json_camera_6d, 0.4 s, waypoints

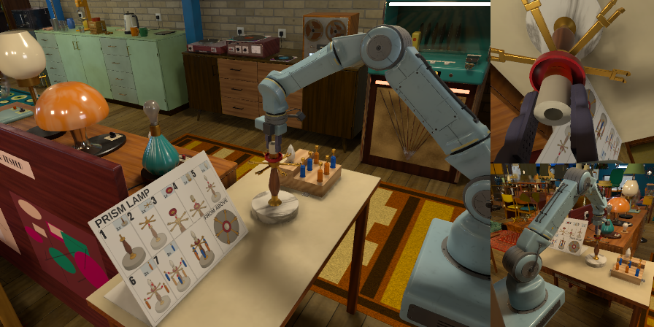R 100 -50 1168, 6 88 47, 67 31 -68, 29. Camera 760, -6 -88 -47
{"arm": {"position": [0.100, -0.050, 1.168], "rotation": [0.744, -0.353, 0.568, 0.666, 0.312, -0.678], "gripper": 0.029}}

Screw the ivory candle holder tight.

{"arm": {"position": [0.089, -0.045, 1.167], "rotation": [0.994, -0.016, -0.110, -0.089, 0.468, -0.879], "gripper": 0.027}}
